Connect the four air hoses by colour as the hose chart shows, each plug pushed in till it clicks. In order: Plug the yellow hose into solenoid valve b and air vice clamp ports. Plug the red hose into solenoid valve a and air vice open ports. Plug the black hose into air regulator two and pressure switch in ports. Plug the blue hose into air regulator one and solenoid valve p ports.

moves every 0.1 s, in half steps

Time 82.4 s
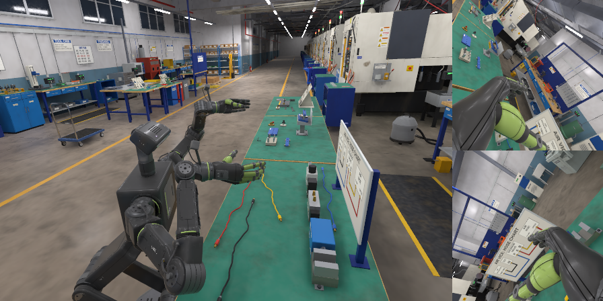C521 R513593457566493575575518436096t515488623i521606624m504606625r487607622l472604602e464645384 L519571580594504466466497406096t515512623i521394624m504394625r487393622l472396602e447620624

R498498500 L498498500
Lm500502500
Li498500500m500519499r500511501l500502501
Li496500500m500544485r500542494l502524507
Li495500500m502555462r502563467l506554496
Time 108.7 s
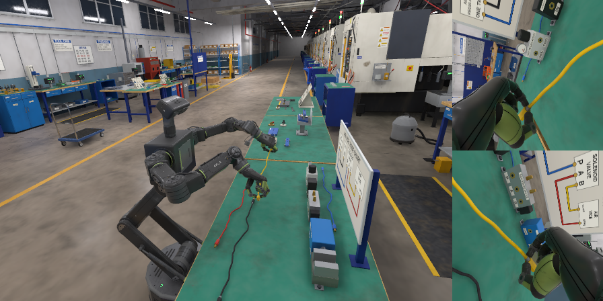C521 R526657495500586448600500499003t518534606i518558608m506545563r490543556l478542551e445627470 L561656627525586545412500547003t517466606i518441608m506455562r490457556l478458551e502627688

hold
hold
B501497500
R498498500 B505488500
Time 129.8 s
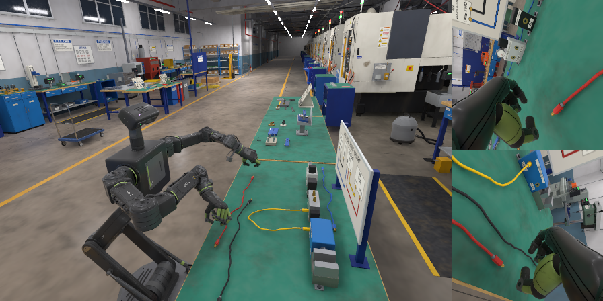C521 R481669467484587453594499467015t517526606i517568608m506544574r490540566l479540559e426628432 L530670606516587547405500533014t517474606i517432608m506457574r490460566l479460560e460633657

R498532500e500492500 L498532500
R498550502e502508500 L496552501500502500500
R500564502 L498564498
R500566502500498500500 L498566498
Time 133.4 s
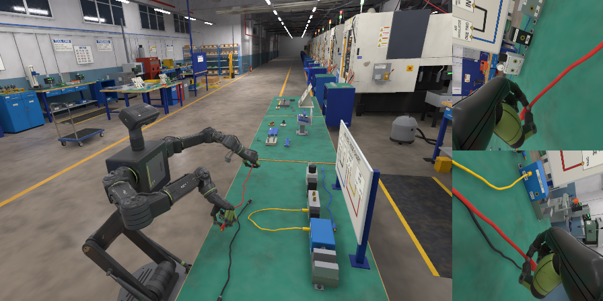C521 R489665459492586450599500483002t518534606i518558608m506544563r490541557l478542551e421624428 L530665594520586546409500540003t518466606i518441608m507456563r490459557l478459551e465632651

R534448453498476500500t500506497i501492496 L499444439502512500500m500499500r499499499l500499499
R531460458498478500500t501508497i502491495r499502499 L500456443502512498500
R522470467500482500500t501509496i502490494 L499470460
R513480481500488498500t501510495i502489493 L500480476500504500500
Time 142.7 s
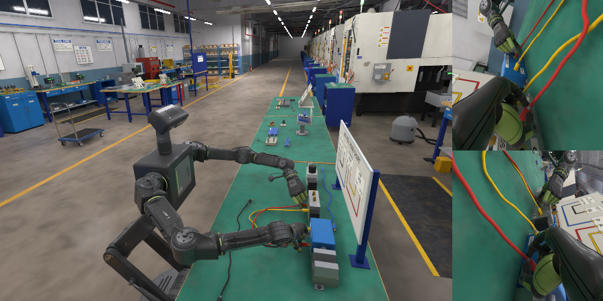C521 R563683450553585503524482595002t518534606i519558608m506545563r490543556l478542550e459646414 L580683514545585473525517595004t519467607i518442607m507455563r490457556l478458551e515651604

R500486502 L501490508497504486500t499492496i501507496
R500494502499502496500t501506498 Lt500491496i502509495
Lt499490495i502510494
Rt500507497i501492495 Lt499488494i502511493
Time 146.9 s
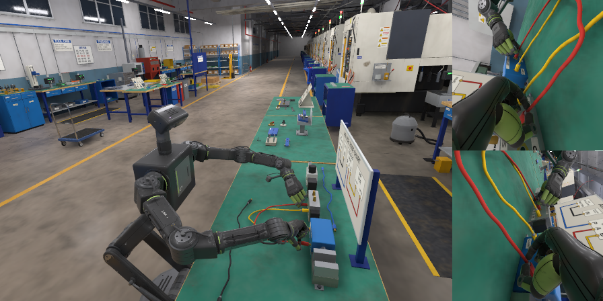C521 R563681452556583501524482595002t519532606i519553607m506544574r490540566l479539560e459645413 L579683515549583472525517595001t518467606i519447608m507457574r490460566l479461559e514651607

Rt501519490i503485489r500500497 L500498502t501488495i502508494m500500497l501500497
R500496502t501521488i503482487m500500497r500500497l501500497 L500498502m500500497r500500497
R506496499i503482487m500500497r500500497l501501497 L506498501m500500497r500500497l501499497
R511496496m500500497r500500497 L512496500i497507496m500500497r500500497
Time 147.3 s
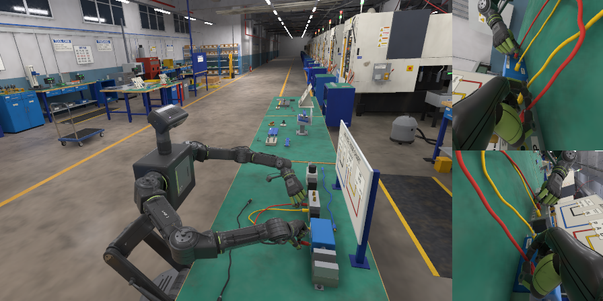C521 R563681453556583501524482595000t519535605i520552607m506544570r490540562l479539556e460645414 L579683515549583472525517595000t519464605i524448607m507457570r490460562l479460556e514651606

R519494490i504481487m500500497r500500497l500500498 L518496501t500490496i496508496m500500497r500500497l500500498
R524494485500500498500t501520488m500500497r500500497l500500498 L527496501500498500500t500488494i498511494m500500497r500500497l500500498
R529496482m500500497l500500498 L533498502t502486493i502514492m500500497l500500498
R531496482 L533496500t501484491i503516490m500500497r500499497l500499498
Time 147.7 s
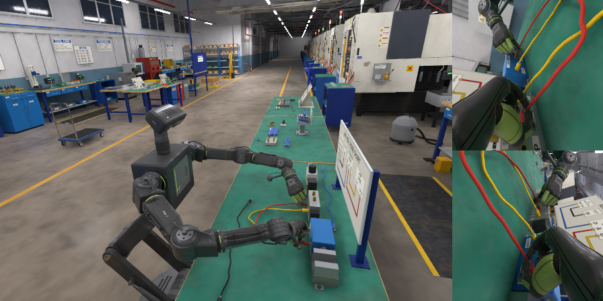C521 R563681452556583502523482596000t521536605i519553607m506544566r491540558l479540553e462645416 L580682515548583472525517595000t519464605i519446607m507457566r490460559l479460553e515651604

Rm500500497r500501498l500501498 L533498500t502482490i504517488m500500497l500499498
Lt502480489i504519487m500499498
L527496503r500499499l500499499
Rm500501499r499502499l500501499 Lm500499499
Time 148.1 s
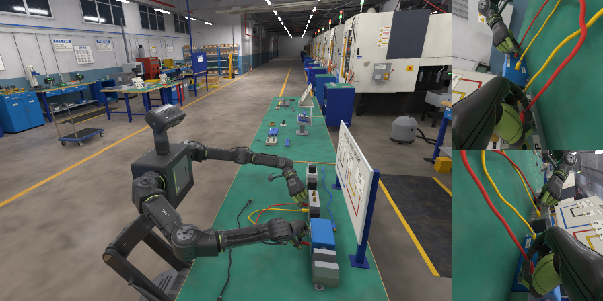C521 R564681452556583502522482596000t521536604i519553607m506544563r491541557l479541551e462646416 L581683515548583472525517595000t519463605i519446607m507456563r490459557l478459551e515651602

L525496503m500499499r499498499
R522496488 L519496503
R515496491 L509498502
R509498494 L502498502
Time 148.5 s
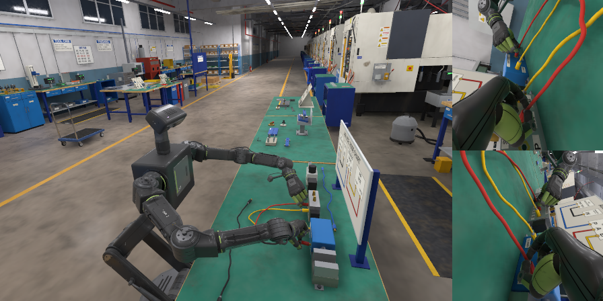C521 R563681452556583502523482596000t521536604i519553607m506545563r490542556l478542551e462646415 L581683515549583472525517595000t518463605i519446607m507455563r490457556l478458551e515652604

R504498497 L496498503
R502498500 L494498501
R502498500 L494498501
R502496500 Lt502480488i504519486
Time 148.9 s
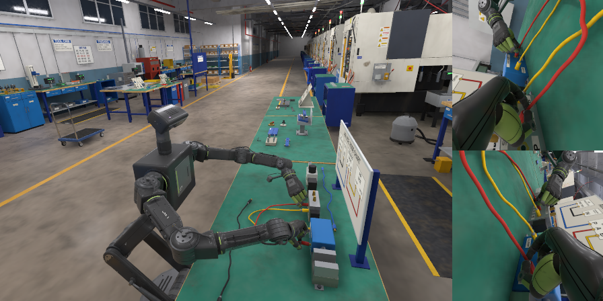C521 R563681452557582502523482596000t520536605i519553607m506545563r490542556l478542551e460646414 L580683515549583473524517595000t518463606i519447608m507455563r490457556l478458551e515651606

Lt502483490i504516489
Lt501487493i502513492m500499499r500499499l500499499
Lt501490495i502510494
Lt501488494i502512493
R504496499 Lt501486492i502514491m500501500l500501500
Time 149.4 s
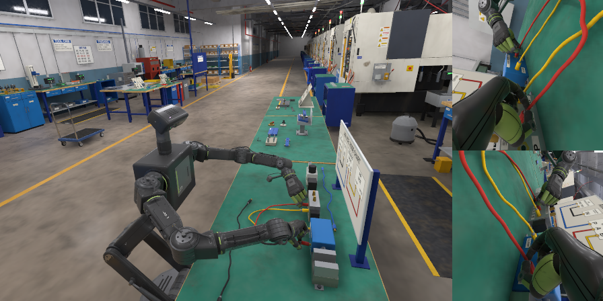C521 R563681452556583502523482596000t520536605i519553607m506545563r490542556l478542551e460645414 L580683515549583473524517595000t518463606i520447608m507454562r490457555l478457550e514651606

R509496496 Lt502483490i503516489m500501501
R515494493 Lt502481489i503518487
R522494488 Lt502479487i504520485l501500501
R530492484 Lt503478486i505521484
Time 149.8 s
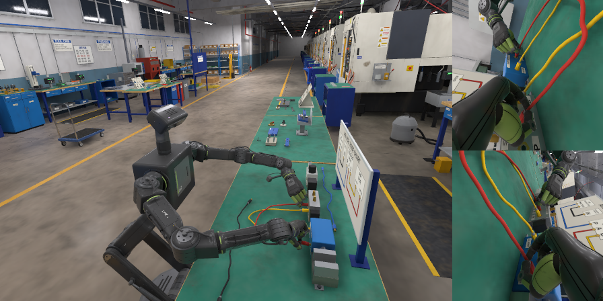C521 R563681452556583502523482596000t521536605i519553607m506545563r490542556l478542551e461646415 L580682515549583473524517596000t518463607i519447609m507455563r490457555l478458550e514651606

R533492480 L498500500t503478485
R535492479 Li505521483
hold
R506504499500500500500 L506502497 B500500500
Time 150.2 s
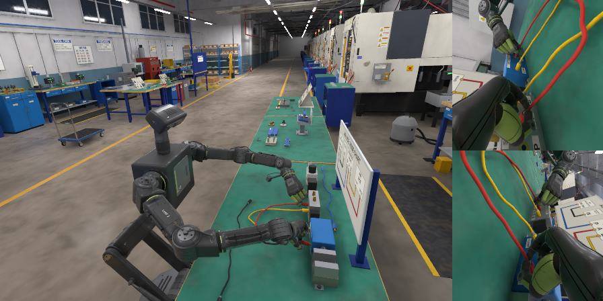C521 R564681452555583503522482596000t521536604i519553606m506545563r490542556l478542551e462646416 L579682516549583473524517596000t518463607i519447609m507455563r490457555l478458551e514652605

hold
R508504499 L504500501
hold
hold
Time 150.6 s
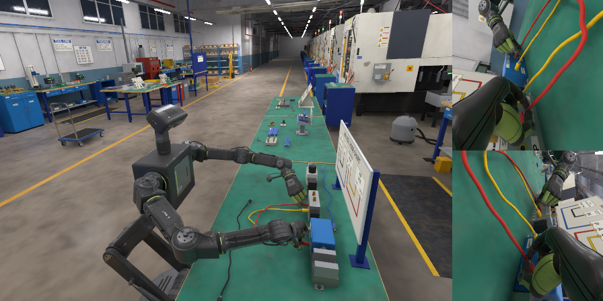C521 R563682452555583503522482596000t521536605i519552607m506545563r490542556l478542551e461646416 L580683515549583473524517595000t518463606i519447609m507455563r490457555l478458551e514652606

R517496495500504498500 L504498501
R525494491500506498500
R519494492
R513494495 Lt503480487i505520485
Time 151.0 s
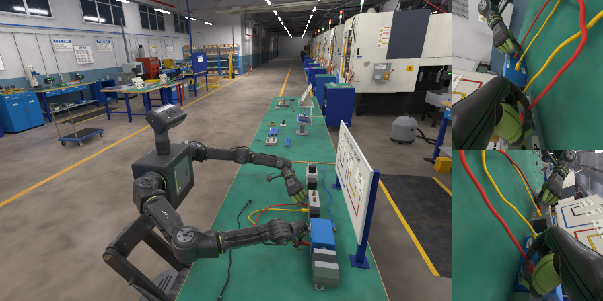C521 R564682452555583502523482596000t521536604i519552607m506545563r490542556l478542551e461646416 L580683515549583473524517595000t518463607i519447609m507455563r490457555l478458551e514652605

R509496496 Lt502481489i504518487
R508498499500502498500 Lt501485491i503515489
Lt502483490i504517488
Lt502481488i504519486
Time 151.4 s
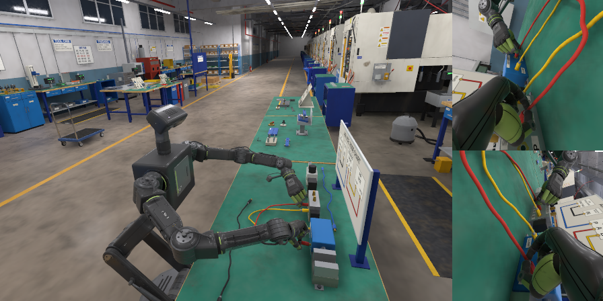C521 R563681452556583502524482596000t521536605i519552607m506545563r490542556l478542551e461646415 L580683515549583473524517595000t518463606i519447609m507455563r490457555l478458551e514652606

Lt503479486i505520484
Lt503478485i505521483
R510496498
R513496495
R517496495
R524494489
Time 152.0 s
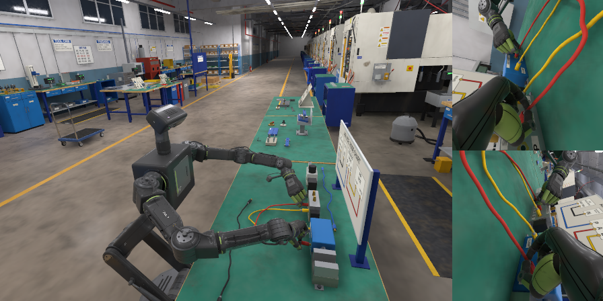C521 R564682452556583502523482596000t521536604i519552607m506545563r490542556l478542551e461646416 L580683515549583473524517595000t518463606i519447609m507455563r490457555l478458551e514652605

R532494486
R541492478
R546492475
R506504499500500500500 L506504499
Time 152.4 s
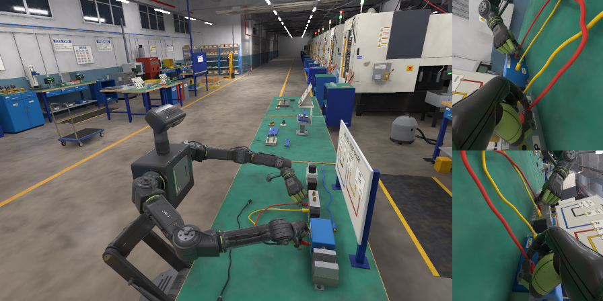C521 R564681452555583503522482596000t521536603i520553606m506545563r490542556l478542551e463647417 L579682516549583472524517595000t518463607i519447609m507455563r490457555l478458551e515652605

hold
hold
hold
hold
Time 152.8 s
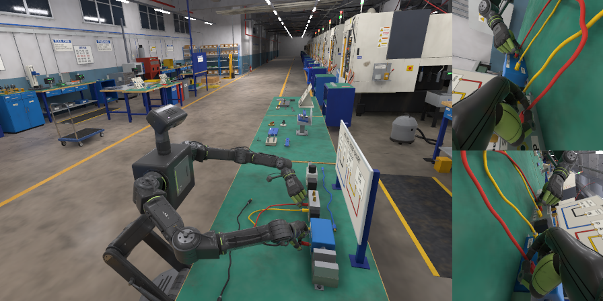C521 R564682452555584503522482596000t521536604i519552607m506545563r490542556l478542551e462647416 L580683515549583473524517595000t518463606i519447609m507455563r490457555l478458551e514652605

R520494496500504498500
R525492493499506496500
R521490494
R514492497
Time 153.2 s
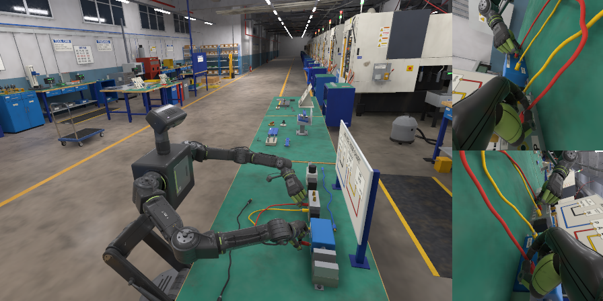C521 R564682452555583502523482596000t521536604i519552606m506545563r490542556l478542551e461647416 L580683515549583473524517595000t518463606i519447609m507455563r490457555l478458551e514652605

R512494498 Lt502480487i504520485
R510496500 Lt503478485i505521483
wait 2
R508496497
R507496495
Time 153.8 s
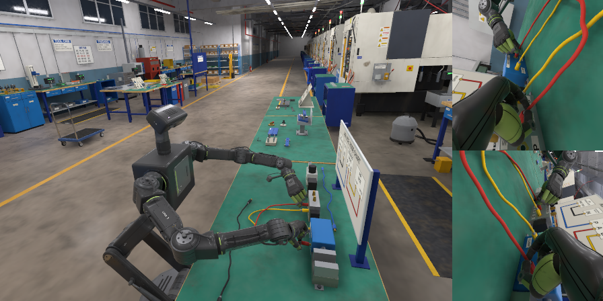C521 R563682452556583502524482596000t520536604i519552607m506545563r490542556l478542551e461647415 L580683515549583473524517595000t518463606i519447609m507455563r490457555l478458551e514652605

R507496493
R509496492
R513496492
R516494489
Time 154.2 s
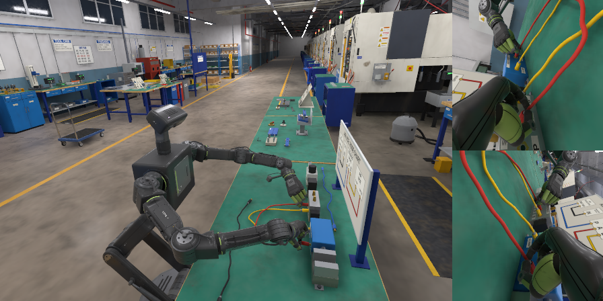C521 R563682452555583502523482596000t520536604i519552607m506545563r490542556l478542551e461647416 L580683515549583472524517595000t518463606i519447609m507455563r490457555l478458551e514652605

R524494485
R531494482
R534492477
R536492475
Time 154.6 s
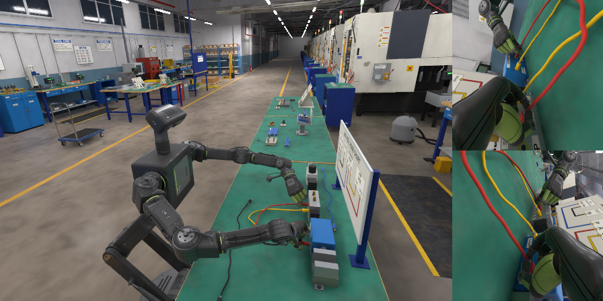C521 R564682452555584503522482596000t521536604i519553606m506545563r490542556l478542551e462648417 L580682516549583472524517595000t518463607i519447609m507455563r490457555l478458551e514652605

R504504499500500500500 L506504499
R506504499
L504502499
R510500498 Lt503478486i505521484
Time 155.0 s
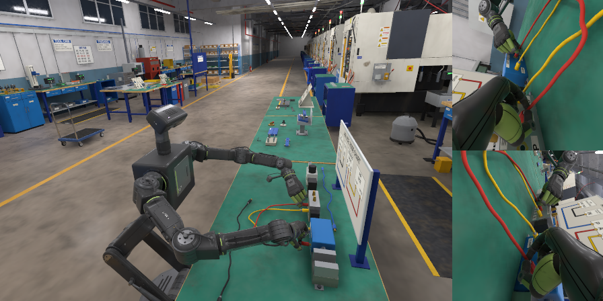C521 R564682452555584503522482596000t520536604i519552607m506545563r490542556l478542551e462648416 L580683515549583473524517595000t518463606i519447608m507455563r490457555l478458551e514652605

hold
R513500495
R520496488500504498500
R523492483499506496500
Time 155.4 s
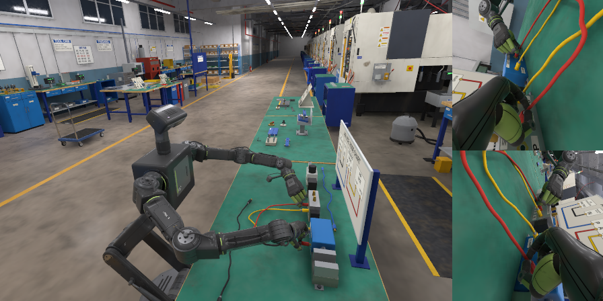C521 R564682452555584503522482596000t520536604i519553607m506545563r490542556l478542551e462648417 L580683515549583473524517595000t518463606i519447609m507455563r490457555l478458551e514652605

R516494487
R512494490
R509496492
hold
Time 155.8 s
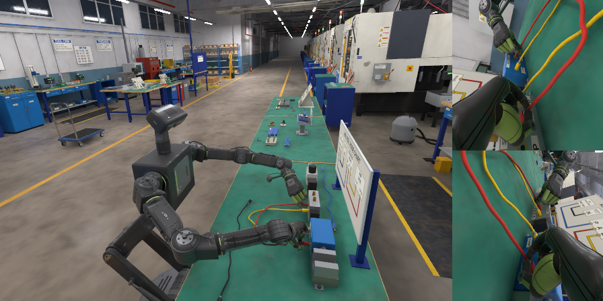C521 R563682452556583502523482596000t520536604i519553607m506545563r490542556l478542551e461648416 L580683516549583472524517595000t518463606i519447609m507455563r490457555l478458551e514652605

hold
R502494498
R496492503
R494494503
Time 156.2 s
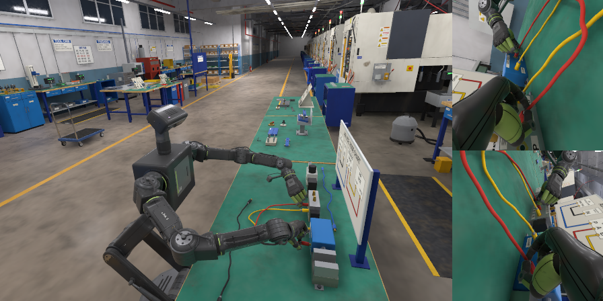C521 R563681452556583501524482595000t520536605i519553608m506545563r490542556l478542551e460648415 L580683515548583473524517595000t518463606i519447608m507455563r490457555l478458551e514652606

R491496506
R491496506t500519489r500501500
R489498506t500516491i504484488
Rt500519489i504482486
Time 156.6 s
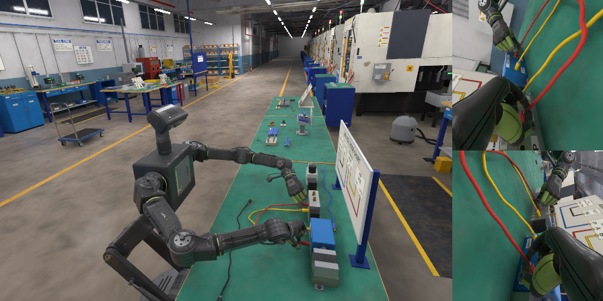C521 R562681452556583501524482595000t520536606i519552608m506545563r490543556l478542551e459648414 L580683515548583472524517595000t518463606i519447608m507455563r490457555l478458551e514652606

Rt501521487i505480484
hold
Rt501521486i505479483
hold
R497500496
R499500492
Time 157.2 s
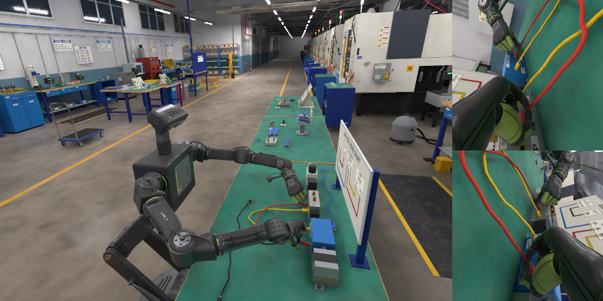C521 R562681452556583501524482595000t520536606i519552609m506545563r490543556l478542551e459648414 L580683515549583472524517595000t518463606i519447608m507455563r490457555l478458551e514652606

hold
R501498496
hold
hold
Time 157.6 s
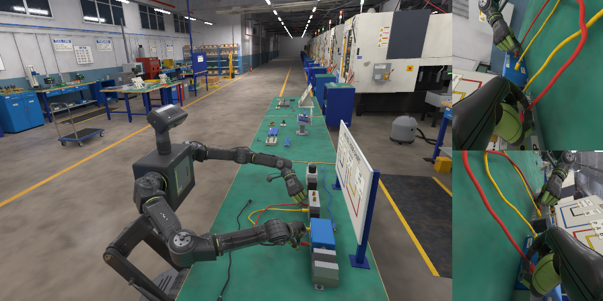C521 R562681451556583502524482595000t520536606i519552609m506545563r490543556l478542551e459648414 L580683515549583472524517595000t518463606i519447608m507455563r490457555l478458551e514652606

R506498497
R509498496
R513496495
R517494493
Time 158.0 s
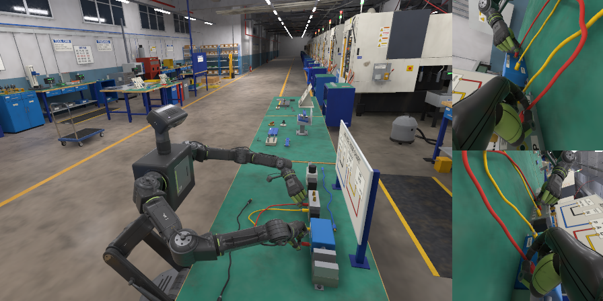C521 R562681451556583502524482595000t520536606i519552608m506545563r490543556l478542551e460648415 L580683515549583473524517595000t518463606i519447608m507455563r490457555l478458551e514652606

R518494488
R522494488
R524494487
R521496490
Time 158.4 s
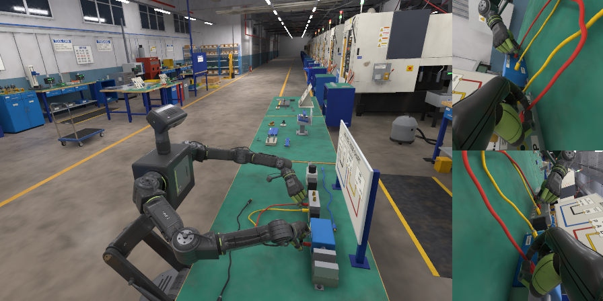C521 R564681450555583502524482596000t520536605i519552608m506545563r490543556l478542551e462648416 L580683515549583473524517595000t518463606i519447609m507455563r490457555l478458551e514652605

R518494488
R518494488
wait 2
R513494492
R506494497e497494496
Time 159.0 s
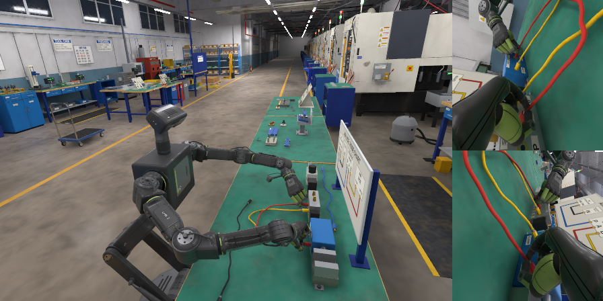C521 R564681450555583502523482596000t521536605i519552608m506545563r490543556l478542551e462648416 L580683516549583473524517595000t518463606i519447609m507455563r490457555l478458551e514652605

R502496500e495492495
R496496503
R496496503
R497498505
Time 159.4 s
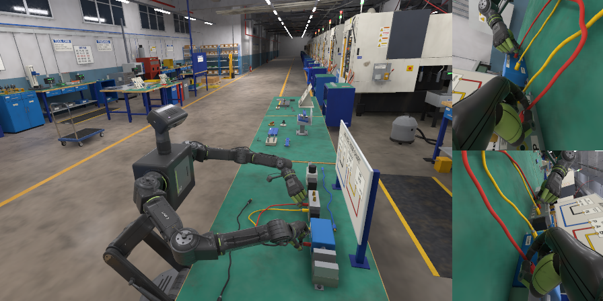C521 R564681451556583501524482595000t520536606i519552608m506545563r490543556l478542551e460647415 L580683515549583472524517595000t518463606i519447608m507455563r490457555l478458551e514652606

hold
R496498503
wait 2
R496498503t500519488i504482485m500500501l500500501 Lt502481488i504518486m500500501r500501501
Rt499509496i502495493m500499505r500498503l501498502 Lt501492495i502506494m500501505r500500503l500501501
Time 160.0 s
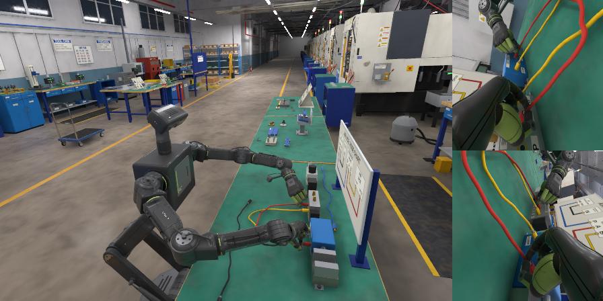C521 R564681451556583501524482595000t520536606i519552609m506545563r490543556l478541551e460647415 L580683515549583472524517595000t518463606i519447608m507455563r490457556l478458551e514652606

Rt498496499i499510498m500499510r500499505l501498505 Lt500505500i499491498m500501509r500502505l501501504
Rt497491501i497515499m500500508r500498506l501498507 Lt499509500i498486500m499499508r500502506l501502505
Rt497489502i496516500m500500506l500499506 L500498500t499513502i497485501m499500506
Rt498491502i498508501m500500503r500500502 Lt499509502i498492501m500501504
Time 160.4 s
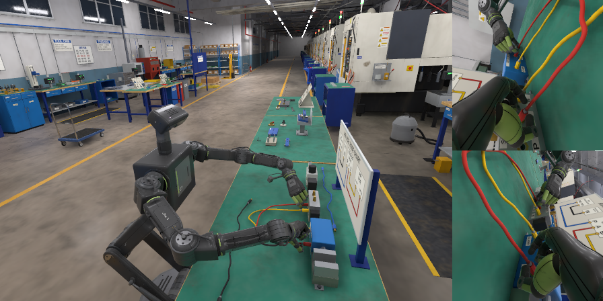C521 R563681451556583502524482595014t517527607i517568607m506544573r490540563l479539558e460647415 L581683515549583473524517595014t518473606i518432608m506456573r490459562l479460556e514652605

Rt500497500r500500502 Lt499503501i499498500m500501502r500500502l500500502
Ri500499500r500500502 Li500501500r500500502
Rr500500502 Lt500499499r500500502l500500502
Rr500500502 Lr500500502l500500502
R498498502t500501500
R498496502 Lr500501501
R494492503 L494492503l501501501
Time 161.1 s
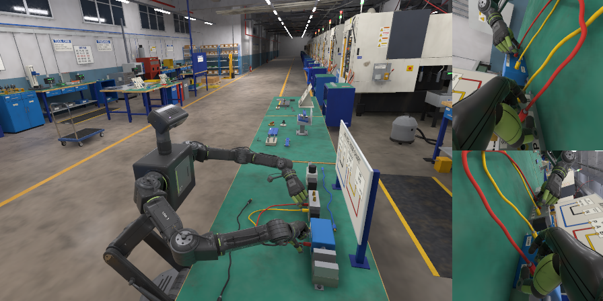C521 R563681451556583501524482595015t517526607i517568607m506544574r490541566l479539559e460647415 L581683515549583473524517595014t517474606i517432608m506456574r490459566l478460559e514652605

R491484504 L491484506
R480470504 L481470508
R470454504 L470454512
R459440508 L460440514
